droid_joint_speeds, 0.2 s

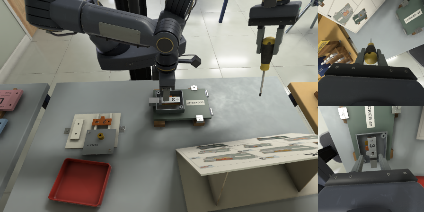R joints 2 57 53 84 121 -81 -11, 482 5 92, 0 0 -100, 97 -25 0, 45. L joints -32 16 -40 88 -11 55 120, 530 309 241, 38 6 -92, -75 -57 -34, 33. Torso joints 422. Base. Camera 870 -126 582, -56 15 -82, 28 96 -2

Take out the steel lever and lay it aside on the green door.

[0.04, 0.10, -0.09, 0.09, -0.10, 0.17, 0.05, 0.59, 0.00, 0.00, 0.00, 0.00, 0.00, 0.00, 0.00, 0.79, 0.000, 0.000, 0.000, 0.00]
